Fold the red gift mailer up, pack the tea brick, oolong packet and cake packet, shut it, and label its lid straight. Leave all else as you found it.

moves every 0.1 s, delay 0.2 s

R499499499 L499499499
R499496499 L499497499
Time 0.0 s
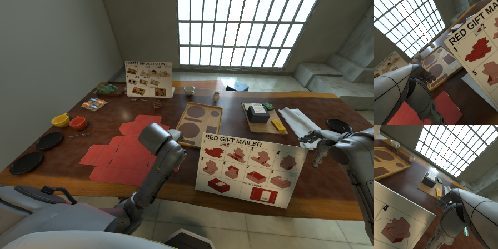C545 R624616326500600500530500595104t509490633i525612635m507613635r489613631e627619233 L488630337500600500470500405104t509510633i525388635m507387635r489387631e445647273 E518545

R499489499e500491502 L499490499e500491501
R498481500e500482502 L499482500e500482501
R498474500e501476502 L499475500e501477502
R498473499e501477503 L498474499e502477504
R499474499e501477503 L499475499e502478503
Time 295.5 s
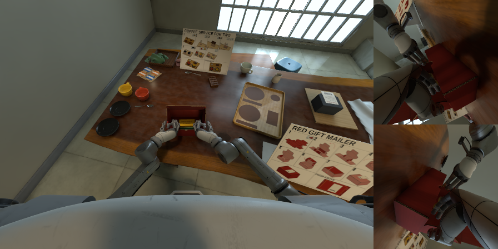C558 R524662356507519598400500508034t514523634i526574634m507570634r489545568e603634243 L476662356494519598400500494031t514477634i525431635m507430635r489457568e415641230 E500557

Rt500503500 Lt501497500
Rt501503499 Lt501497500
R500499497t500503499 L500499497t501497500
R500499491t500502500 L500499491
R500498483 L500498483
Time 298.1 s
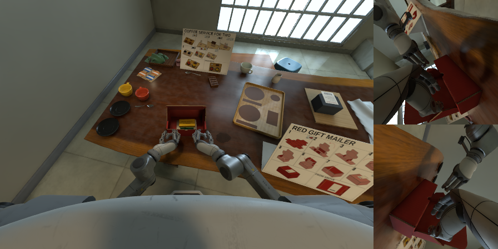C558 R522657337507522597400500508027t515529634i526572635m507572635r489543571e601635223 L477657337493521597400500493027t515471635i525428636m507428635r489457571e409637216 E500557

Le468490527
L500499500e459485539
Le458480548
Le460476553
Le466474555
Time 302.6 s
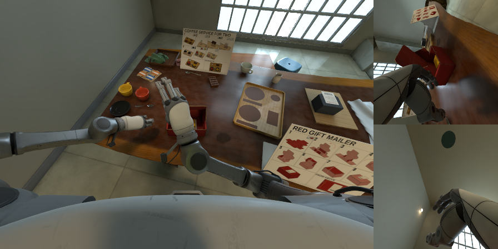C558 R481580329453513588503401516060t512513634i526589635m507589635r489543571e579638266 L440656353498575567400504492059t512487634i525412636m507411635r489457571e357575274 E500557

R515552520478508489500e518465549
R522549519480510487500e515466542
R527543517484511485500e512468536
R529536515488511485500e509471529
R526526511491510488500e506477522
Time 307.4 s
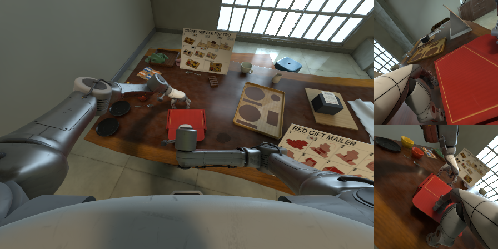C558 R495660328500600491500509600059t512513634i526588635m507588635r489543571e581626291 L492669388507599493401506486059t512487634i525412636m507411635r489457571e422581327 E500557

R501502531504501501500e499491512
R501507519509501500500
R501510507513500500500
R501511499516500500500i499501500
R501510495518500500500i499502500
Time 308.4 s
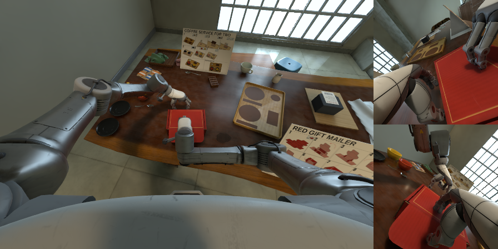C558 R495665346500596527501473596060t512513634i526589635m507589635r489543571e581625292 L492669388508599493401506486059t512487634i525412636m507411635r489457571e422581327 E500557

R501505502518500500500
R501504502512500500500t500502500
Li501500500
R500502500
hold
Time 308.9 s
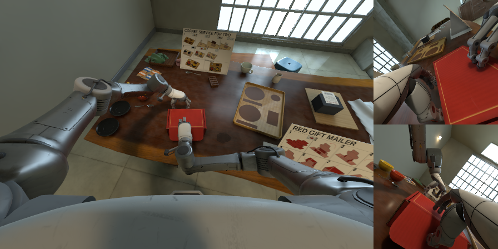C558 R495666347501584554500446584061t512512634i526589635m507589635r489543571e581628288 L492669388508599493401506486059t512487634i525412636m507411635r489457571e422581327 E500557

hold
R501504502503499500500t500503500e500497504
R501506504506499500500
R501506505508499500500
R501506506509500500500
hold
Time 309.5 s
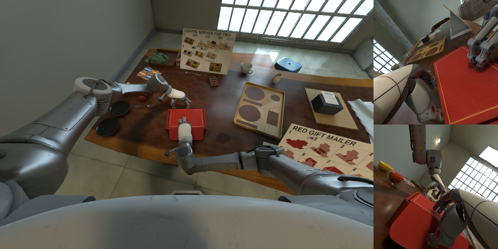C558 R495667348500582557499443582061t512512634i526589635m507589635r489543571e581627289 L492669388507599493401506486060t512487634i525411636m507411635r489457571e422581327 E500557

R502507505504500500500t501505500 Li502500500
Lt500500501
hold
Rt501506501
R501505502 Lt500499500
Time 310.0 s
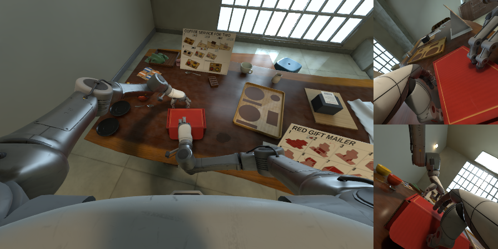C558 R494667349499579561499439579062t512511633i526589635m507589635r489543571e581627289 L491669389507600493401506486060t512487634i525411636m507411635r489457571e423582328 E500557

R501503499502501500500
R501499495t501506501
R501494491502500500500
R501488485
R500484479504500500500t500503500e502501497 Li502501499
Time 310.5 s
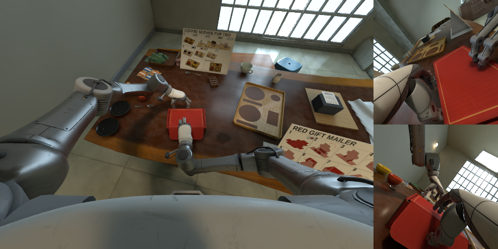C558 R495666347500579561500439579059t513514634i526589635m507589635r489543571e581628287 L492669389507599493401506486059t512487634i526411635m507411635r489457571e423581327 E500557

R500485470508500500500e500504493
R500489465510500500500t500499500e499507489 L500499498500500500500
R500494475508500500500t500497500
Rt499496499 Li499500501
hold
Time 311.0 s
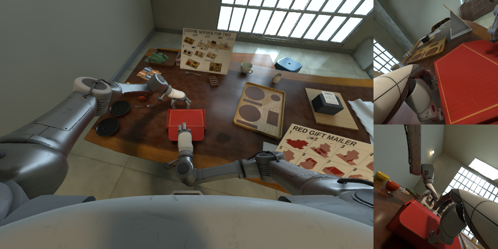C558 R495659335499573569499431573056t513517634i526589635m507589635r489543571e582630284 L492669388508599493401506486059t512487634i527412635m507411635r489457571e422581327 E500557

hold
Rt500499500 Li499500500
hold
R500500498
hold
hold
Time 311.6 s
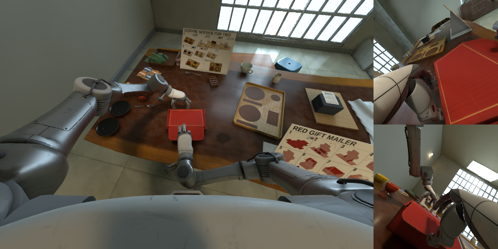C558 R495659334500571570499430571060t512513634i526589635m507589635r489543571e582630283 L492669388508599493401507486059t512487634i526412635m507411635r489457571e422581327 E500557

R500499499
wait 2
R497508494507500500500
R495514492514500500500
R496509502511500500500
R498500515
R500493520497500500500e500492513
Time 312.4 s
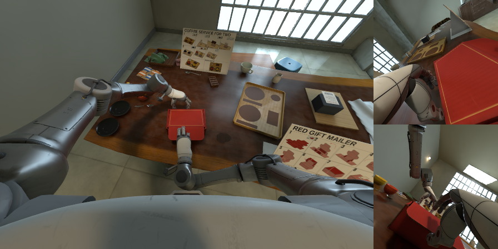C558 R494662332500564577499423564060t512513634i526589635m507589635r489543571e579632281 L492669388508599493401507486059t512487634i526412635m507411635r489457571e422581327 E500557

R501486517494500500500e504491514
R501475511490500500500e507491513
R500467507487500500500e507491512
R500465508485500500500e505491513
R500467510484500500500e501491514
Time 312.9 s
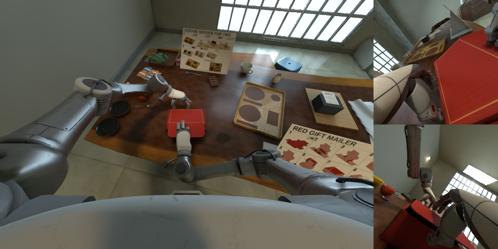C558 R493657340500568573500427568060t512513634i526589635m507589635r489543571e580629286 L492669388508599493401507486059t512487634i526412635m507411635r489457571e422581327 E500557

R500468513485500500500e498490516
R500469515488500500500e496489517
R500468517493500500500e495488518
R500467518e495487518
R500468520e496486518
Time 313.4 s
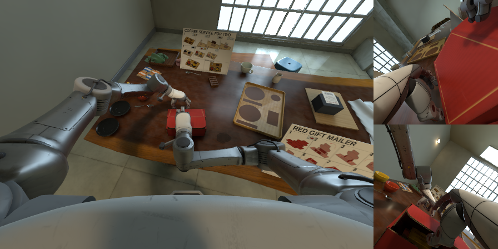C558 R493641346500585552499448585060t512513634i526589635m507589635r489543571e580624293 L492669388508599493401507486059t512487634i526412635m507411635r489457571e422581327 E500557

R500471521e496485518
R501477516
R501484508
R501494493
R500501478
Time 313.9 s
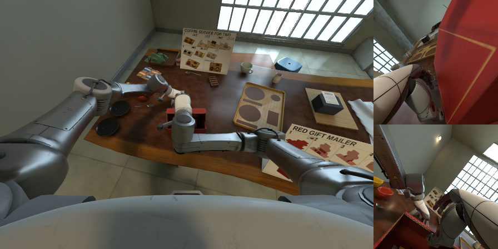C558 R493626356500587550499450587060t512513634i526589635m507589635r489543571e578617302 L492669388508599493401507486059t512487634i526412635m507411635r489457571e422581327 E500557

R500509464e499512487
R500513458e499514484
R500509471e499509489
hold
hold
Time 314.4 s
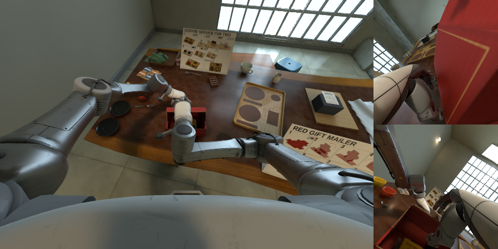C558 R493627344499586551499449586060t512513634i526589635m507589635r489543571e578621298 L492669388508599493401507486059t512487634i526412635m507411635r489457571e422581327 E500557

R501500500
hold
hold
R501499499t501504500i500496500m500497500
R501499500t501505500i500495500m500495500
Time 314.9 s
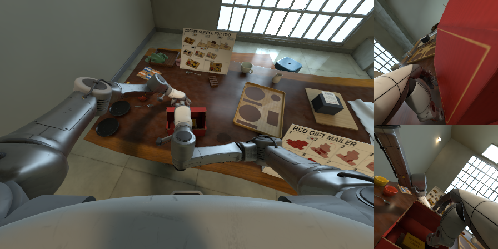C558 R493629342500586550499450586060t512513634i526589635m507589635r489543571e578622296 L492669388508599493401507486059t512487634i526412635m507411635r489457571e422581327 E500557

R502498500t501505500i500495500
R502498500499500500500t501504500i500495500m500495500
R502498500t501504500i500495500m500495500
R502498500i500495500
R502498500t501503500i500495500m500495500
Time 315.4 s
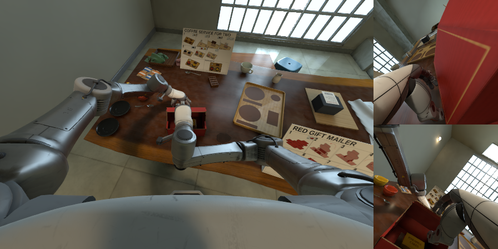C558 R494628342500587549499451587048t513519634i526583635m507583635r489543571e578622296 L492669388508599493401507486059t512487634i526412635m507411635r489457571e422581327 E500557

R502498500t501503500i500495500m500495500
R502498500499500500500t501503500i500495500
R502498500t501503500i500495500m500495500
R501499500t500503500i500495500m500496500
Rt501503500i500494500m500496500
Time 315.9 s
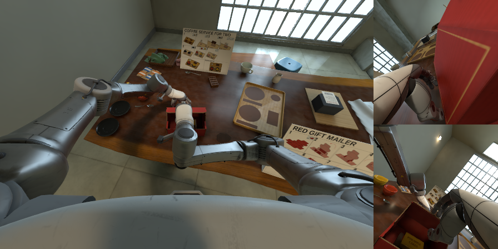C558 R495628343500587549499451587036t514523634i526575636m507576635r489543571e579622297 L492669388508599493401507486059t512487634i526412635m507411635r489457571e422581327 E500557

R499503496502500500500t501503500i500494500m500495500
R498506492503500500500t501503500i500494499
R499506492503500500500t500503500i500494499m500495500
R501505494502500500500t501503500i500494500m500495500
R503505495502500500500t501504500i499501500m500495500
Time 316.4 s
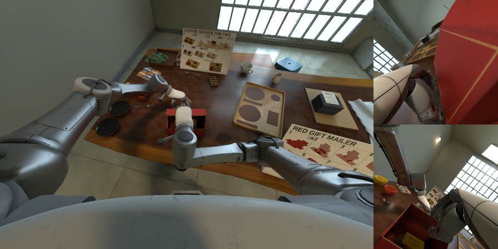C558 R494629341500586551499449586025t515528634i526567635m507569635r489543571e579622296 L492669388508599493401507486059t512487634i526412635m507411635r489457571e422581327 E500557

R503505495502500500500m500495500
R502505494503500500500t501504500m500495500
R500506494503500500500t501504500i500501500m500499500
R500506494503500500500i500501501m500501500
R500506493503500500500t501503501
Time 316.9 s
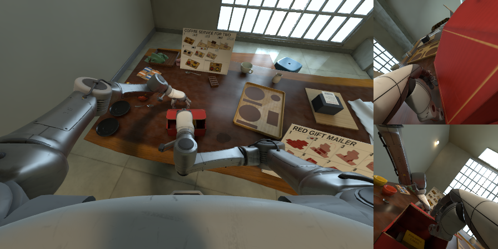C558 R495632339500584555499445584016t516533634i525567635m507562635r489543571e580624293 L492669388508599493401507486059t512487634i526412635m507411635r489457571e422581327 E500557

Rt500503501i500501500m500501500
Rt501504501
Rt501506500
Rt501506500
Rt501506500
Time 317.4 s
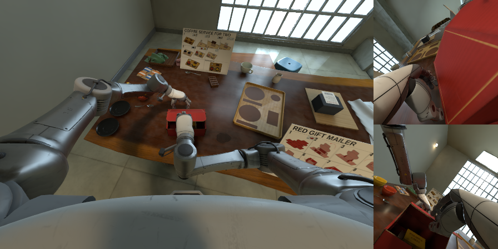C558 R495634338500582557499443582012t516538635i525568635m507564635r489543571e581625291 L492669388508599493401507486059t512487634i526412635m507411635r489457571e422581327 E500557

Rt501505500
Rt500505498i500497499m500496499
R500500499t500502500i500499500m500499500
R500502499502500500500i500496500m500499500e502497503
R500504500504500500500m500501500
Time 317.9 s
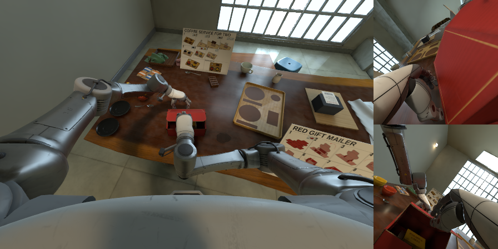C558 R495634338500582557499443582002t518546634i525567635m507562635r489543571e581625291 L492669388508599493401507486059t512487634i526412635m507411635r489457571e422581327 E500557

R500507501506500500500i500496500
R500509501508500500500i500496500
R500511502511500500500i500496500
R500512502513500501500i500495500
R501509502509500501500t502514495i499496498m500495498r500500499
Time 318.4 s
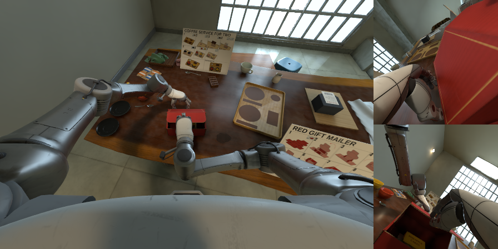C558 R495637339500575566499434575002t517545635i525562635m507563635r489543571e581625291 L492669388508599493401507486059t512487634i525412635m507411635r489457571e422581327 E500557

Rt504529488i498491496m499489495r500500497 Lt500501500
Rt505540479i497486493m499484492
Rt504535483i498487495m499484492r500500497
Rt502521489i498490496m499492496r500500497 Lt500501499
Rt501515493i498492497m499495498r500500497 Li501500500
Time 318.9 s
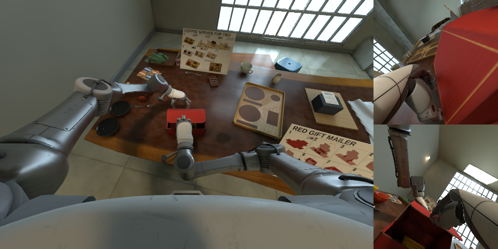C558 R495640339499568573500427568000t519554632i525559634m507558633r489543569e582626290 L492669388508599493401507486059t512487634i525411635m507411635r489457571e423581327 E500557

R500502500501500500500t500510496i498494498m499498499r500500497
R501508499504500500500t500504498i499496499m500501501r500501498
R500513498507500500500t499501499i499497499m500503501r500501500e498501500
R500515498509501499500t499501500r500501502
R500515499509501500500t500502499
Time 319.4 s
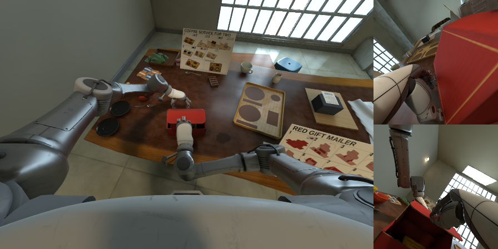C558 R494642339499565576500424565000t519553633i526562636m506558633r489544564e582626289 L492669388508599493401507486059t512487633i525412635m507411635r489457571e423581327 E500557

R501516499509500500500t500502500i499497499r500500502 Lt500501501
R501516501509500500500t500502499
R501516504510500500500t500502499 Li501499500
R501516506510500500500t500502499i499496499m500499500
R500515508509500500500t500502499r500500499
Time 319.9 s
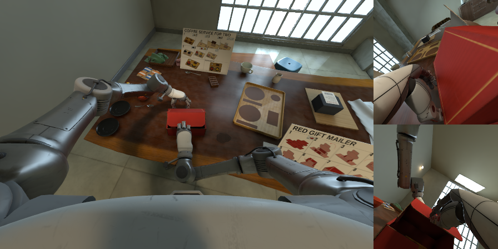C558 R494649339500553585500415553000t519553633i526562636m506559634r489544567e580628288 L492669388508599493401507486060t512487634i525412635m507411635r489457571e422581327 E500557

R500514510507500500500t499498500i499498499m500501501r500500498
R501513512504500500500e491499504
R501511511503500500500t500498500e493498505 Li501500500
R501506506t500508497i499494498m500498499
Rt501511496i499493498m500496498
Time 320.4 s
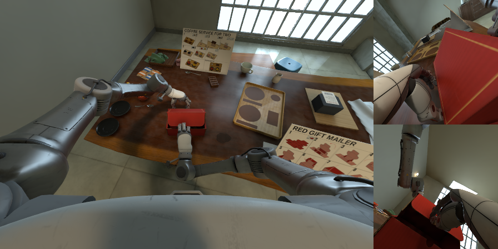C558 R495657344500539592500408539000t519551633i526562635m506559634r489544565e575629287 L492669388508599493401506486060t512487634i525411635m507411635r489457571e422581327 E500557

Rt501512496 Lt500500499
Rt500508498i499495499m500499500
R500500502498500500500t500506498
R500502507493500500500t500507497m500499499
R501503512490500500500t500508496i498494497m500497498
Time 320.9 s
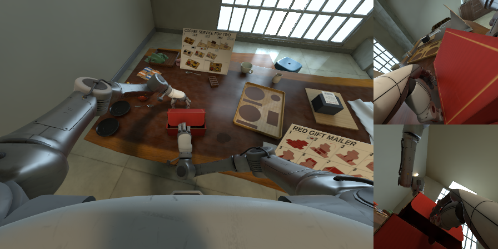C558 R495658345500539592500408539000t519552633i526561635m507558634r489544565e575629288 L492669388508599493401506485059t512487634i526411635m507411635r489457571e422581327 E500557

R501500515490500500500t500509495i498493497
R501497515492500500500t501510495m500496498 Lt500500501
R501497509t501512495i499493498 Li501500501
R501498502499500500500t501513495i499492498
Rt501513495m499496499r500501499
